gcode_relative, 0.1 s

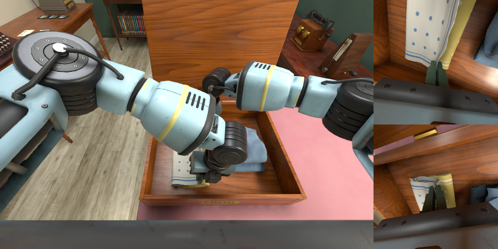R 559 -38 57, -1 25 -97, 2 -97 -25, 4. L 351 -44 56, 0 23 -97, 2 -97 -23, 3. Base. Head 0 52. Camera 183 0 537, 62 0 -79, 0 -100 0

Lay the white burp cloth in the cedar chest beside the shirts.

T1 G91 G1 X0.3 Y-3.6 Z0.6 A-1.5 B0.0 C-0.3 S17.3
T2 G91 G1 X0.1 Y-3.3 Z0.1 A-1.3 B-0.1 C-0.1 S17.7
